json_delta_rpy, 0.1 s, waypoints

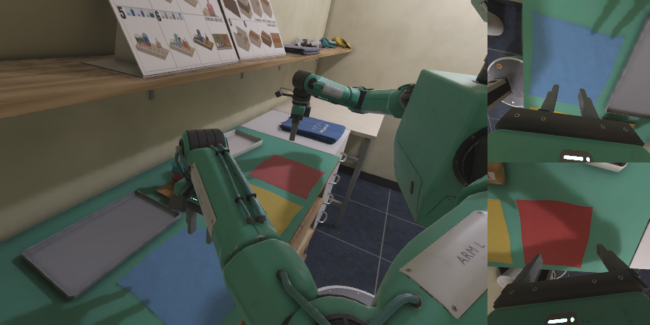R 446 -366 163, 0 0 -100, 0 -100 0, 110. L 576 261 123, 0 0 -100, 97 -23 0, 40. Base. Camera 405 666 546, 20 -86 -48, -96 -28 10

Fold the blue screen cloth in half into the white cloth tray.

{"right": {"position": {"x": -0.1, "y": -0.6, "z": -0.1}, "rotation": {"roll": 0.1, "pitch": -0.1, "yaw": 0.0}}, "left": {"position": {"x": -0.1, "y": -0.8, "z": 0.2}, "rotation": {"roll": -0.1, "pitch": -0.1, "yaw": 0.0}}, "base": {"forward": 0.0, "left": 0.0, "turn_left": 1.4}}
